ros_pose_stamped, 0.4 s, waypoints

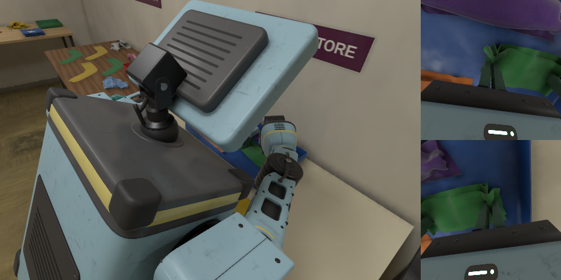R 648 52 24, 16 -3 -99, -5 -100 2, 9. L 654 203 25, 16 -2 -99, -6 -100 1, 5. Base. Camera -43 -326 714, 52 59 -62, 76 -65 2
right_pose: {position: {x: 0.6476, y: 0.0521, z: 0.0239}, orientation: {x: 0.996, y: -0.022, z: 0.083, w: 0.012}}
right_gripper: {position: 0.0087}
left_pose: {position: {x: 0.6541, y: 0.2029, z: 0.0246}, orientation: {x: 0.996, y: -0.029, z: 0.078, w: 0.008}}
left_gripper: {position: 0.0047}
base: {forward: 0.0000, left: 0.0000, turn_left: 0.000}

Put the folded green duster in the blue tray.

right_pose: {position: {x: 0.6488, y: 0.0499, z: 0.0196}, orientation: {x: 0.996, y: -0.021, z: 0.084, w: 0.014}}
right_gripper: {position: 0.0393}
left_pose: {position: {x: 0.6546, y: 0.2049, z: 0.0235}, orientation: {x: 0.996, y: -0.029, z: 0.078, w: 0.007}}
left_gripper: {position: 0.0154}
base: {forward: 0.0000, left: 0.0002, turn_left: 0.000}
